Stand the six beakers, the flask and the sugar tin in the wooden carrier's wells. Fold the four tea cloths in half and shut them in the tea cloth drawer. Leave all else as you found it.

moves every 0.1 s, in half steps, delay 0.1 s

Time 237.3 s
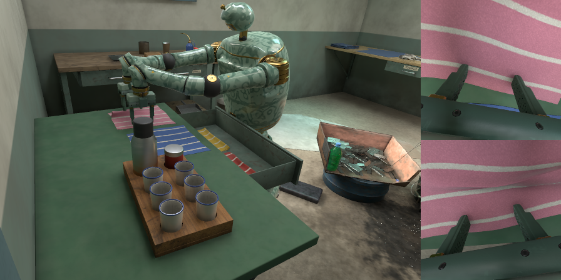C527 R412621561500600500419500441070e445575625 L432621523500600500590500543070e504575519

R502500501 L500500500
R502502501 L500502500
R500504500 L501504503
R500506500 L501506503
R502506501 L502506501
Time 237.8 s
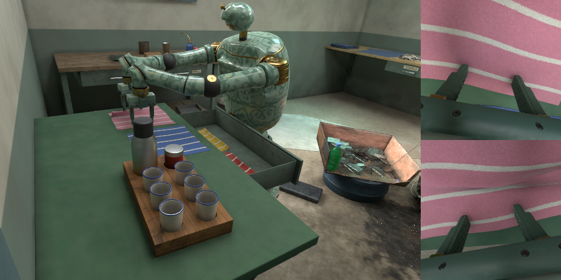C527 R411622561500600500419500441070e445576625 L432622524500600500590500543070e504575520

R502506501 L500506500
R502504501 L502506501
R502506501
hold
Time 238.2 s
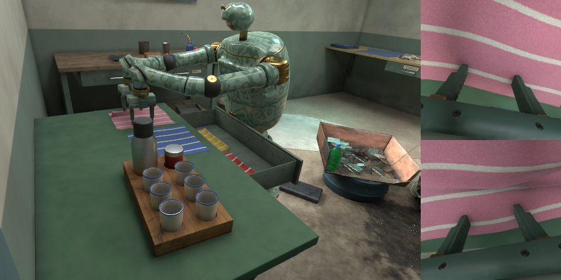C527 R412623561500600500420500441070e445576625 L432623523500600499590501543070e504576520

hold
R499504502500502500500
L503506499
R501506504500504500500 L504506499501498498500
R499504508500506500500 L507504498501496498500
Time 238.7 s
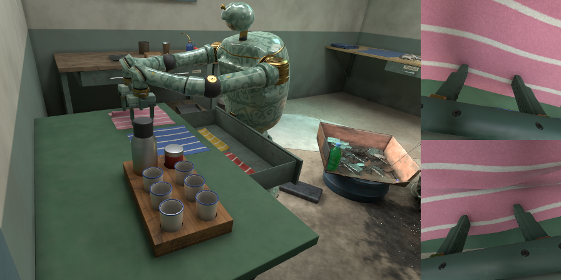C527 R412623562500600499419500441070e445576625 L432623523500600499590501543070e504576520

R501504511502508501500 L509506497
R500506513502508501500 L509506497501496498500
R500506513500508500500 L509504497501496498500
R498504512500506500500 L509506497501496498500
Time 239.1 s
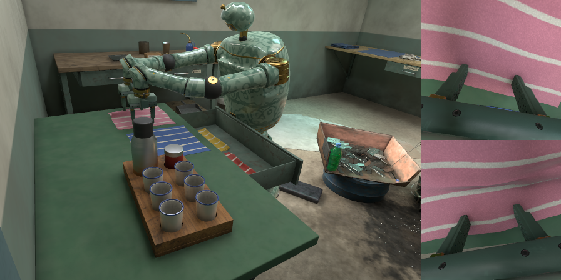C527 R412623563500600500416499446070e444577627 L433623523499600500589501545070e504576518

R498504512500506500500 L509506497501496498500
R498506512502508501500 L510506495501496498500
R500506513 L510506495501496498500
R499504510502504501500
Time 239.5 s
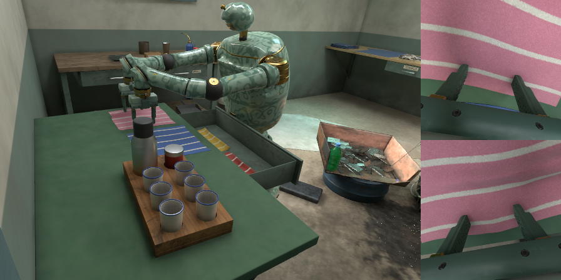C527 R411623564500600499414499449070e444577629 L434623523499600500588501547070e506577516

R499504508500504500500
L505506497499498497500
hold
hold
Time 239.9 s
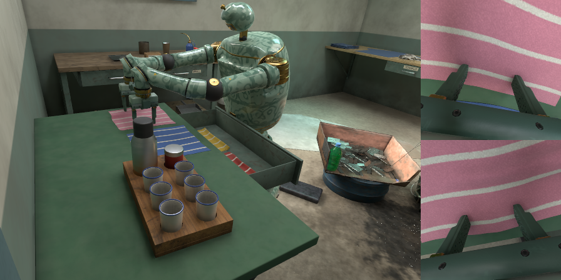C527 R411623565500600499413499451070e443577630 L434623523499600500588501548070e506578516

hold
L503506497501498498500
R498506506502502501500
L505506497501496498500
R498504506502502501494 L506506496501496498494
hold
R499506504
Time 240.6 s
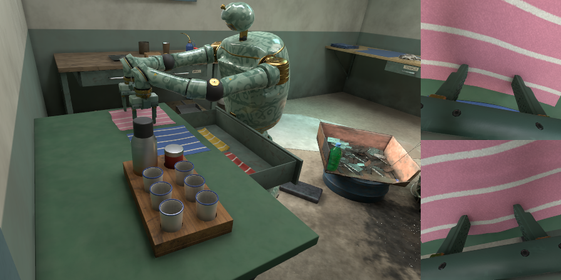C527 R411623565500600499412500452065e443577630 L435623523499600500587501549069e506578515

R499506504
R499506504500500500494 L503506499499500497494
hold
R499506504502500501494 L503508499501500498494
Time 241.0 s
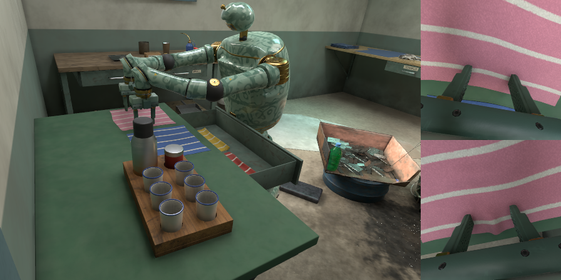C527 R411623566500600499412500453059e443577630 L435623522500600500587501549059e506578515

hold
R499506502500500500494 L503506499501498498493
hold
R499504502500500500494 L502506501501500498494
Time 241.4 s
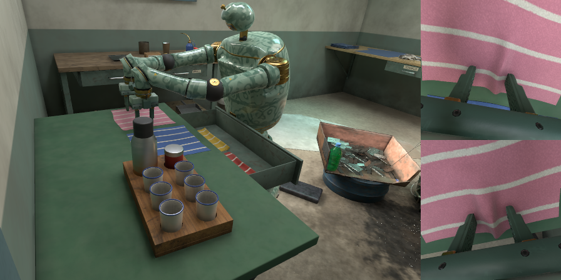C527 R411623566500600500412500453048e443577630 L435623522500600500587501549048e506578515

R499506502
R497506501500500500493 L502508501500500500494
L502506501
R499506502502500501494 L502506501501500498494
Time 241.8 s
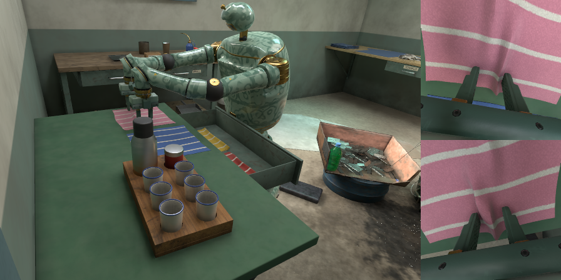C527 R411623566500600499412500453036e443577630 L435623522499600499587501550037e506578515

hold
R499506502500500500494 L501508498501500498493
hold
R499506502500500500494 L502506501500500500494
